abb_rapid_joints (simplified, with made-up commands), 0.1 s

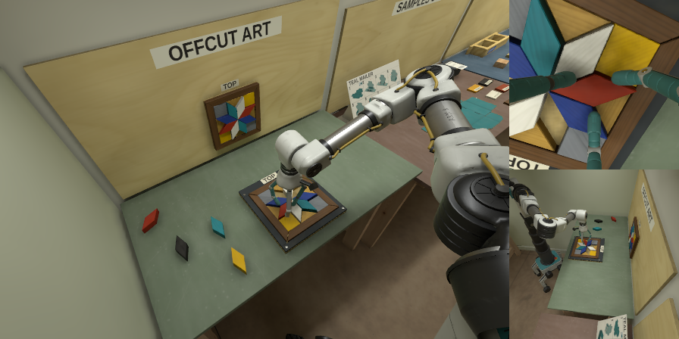R joints 77 98 -101 134 73 -71 1, 324 -459 55, 1 0 -100, 78 62 0, 47, tips 0 -29 199, 25 14 199, -28 16 200. Torso joints 430. Base. Camera 302 43 788, 18 -66 -73, -98 -21 -5
MoveAbsJ [77.4,97.9,-101.3,134.3,73.3,-71.5,0.6], v10, fine, tool0;
g_MoveTo 46.8;
Set_thumb [0.0,-28.6,199.1];
Set_index [24.7,13.9,199.4];
Set_middle [-28.0,16.4,199.9];
Set_torso [430.5];
Set_base [0.0,0.0,0.0];

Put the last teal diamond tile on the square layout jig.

g_MoveTo 51.6;
Set_thumb [0.0,-31.8,199.0];
Set_index [27.4,16.1,199.4];
Set_middle [-28.3,16.6,200.0];
Set_base [0.1,0.0,0.0];
